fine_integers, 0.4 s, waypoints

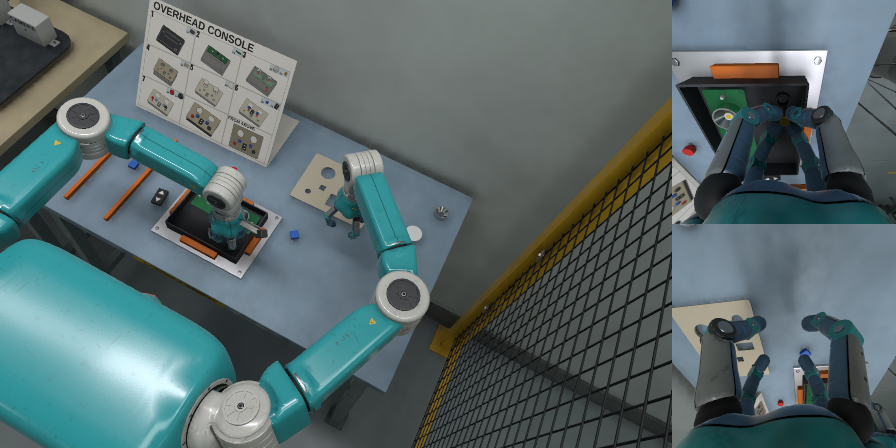R 562 -224 111, 0 1 -100, -64 77 0, 55, tips 0 -34 123, 34 0 123, 0 34 123, -34 0 123. L 406 5 58, -1 2 -100, -71 -70 -1, 9, tips 0 12 122, 11 0 123, 0 -10 123, -11 0 123. Base. Camera -54 -369 1166, 49 14 -86, 45 -88 12
56161,-22398,11077,-10712,29506,77,5513,0,-3421,12280,3402,0,12322,0,3432,12288,-3395,0,12266,40595,509,5796,-28826,12125,204,857,0,1157,12247,1108,0,12251,0,-1040,12279,-1093,0,12254,0,0,0

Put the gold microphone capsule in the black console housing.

56199,-22427,11047,-10675,29447,262,5528,0,-3430,12278,3460,0,12313,0,3443,12282,-3406,0,12260,40595,509,4796,-28876,11996,75,0,0,47,11627,-418,0,11339,0,590,11259,436,0,11339,1,-5,11
